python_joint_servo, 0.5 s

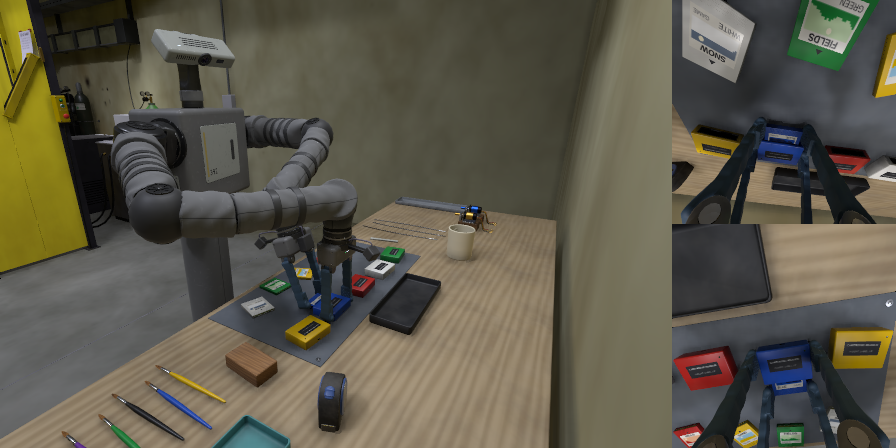R joints 74 46 -82 96 -135 107 29, 547 -250 22, 0 0 -100, -23 -97 0, 77. L joints 94 -18 -112 76 -125 79 -115, 478 -234 23, 33 -8 -94, 23 97 0, 55. Camera 758 -945 471, -28 90 -33, 96 29 0
right.servo_j([1.286, 0.798, -1.424, 1.668, -2.360, 1.859, 0.498])
right.gripper.move(0.077)
left.servo_j([1.632, -0.323, -1.949, 1.333, -2.176, 1.374, -2.008])
left.gripper.move(0.055)

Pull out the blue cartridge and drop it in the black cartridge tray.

right.servo_j([1.281, 0.801, -1.421, 1.669, -2.360, 1.853, 0.500])
right.gripper.move(0.067)
left.servo_j([1.649, -0.310, -1.951, 1.433, -2.205, 1.391, -1.926])
left.gripper.move(0.046)
